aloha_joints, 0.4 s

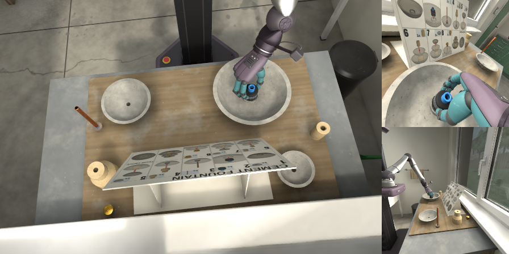R joints -62 52 -27 112 -47 24 153, 466 182 64, 19 13 -97, 51 -86 -1, 39, tips 15 16 124, 24 69 125, 7 71 125, -10 42 56, -22 41 51. Torso joints 742. Base. Camera 876 31 871, -34 -5 -94, 2 100 -6
[-1.085, 0.908, -0.466, 1.949, -0.825, 0.426, 2.675, 0.41, 0.015, 0.016, 0.124, 0.024, 0.069, 0.125, 0.007, 0.071, 0.125, -0.010, 0.042, 0.056, -0.022, 0.041, 0.051, 0.742, 0.000, 0.000, 0.000]

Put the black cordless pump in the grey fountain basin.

[-1.092, 0.940, -0.472, 1.942, -0.824, 0.407, 2.693, 0.26, 0.018, 0.034, 0.121, 0.023, 0.060, 0.123, 0.006, 0.063, 0.123, -0.010, 0.043, 0.055, -0.022, 0.042, 0.051, 0.743, 0.000, 0.000, 0.000]
